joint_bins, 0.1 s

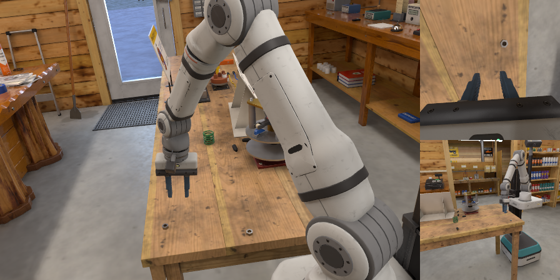R joints 60 29 113 5 33 35, 325 -431 85, 8 -6 -99, 99 -13 9, 36. Torso joints 473. Base. Camera 314 368 638, -11 -89 -45, -98 16 -9

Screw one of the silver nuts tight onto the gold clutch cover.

121 133 126 124 130 123 84 128 128 128 128
